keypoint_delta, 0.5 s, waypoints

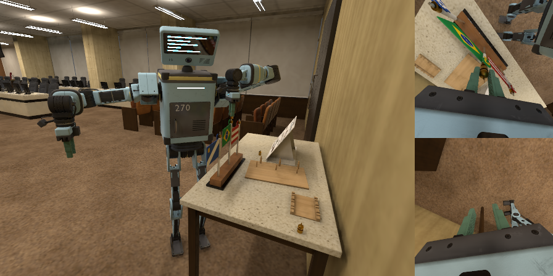R -579 329 780, 0 100 0, -36 0 93, 38. L 141 206 1095, 0 100 0, -19 1 98, 20. Base. Camera 568, 1 31 95, 100 -2 0

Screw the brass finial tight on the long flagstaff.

R500500500 L500499500537501480464501518 B500499500
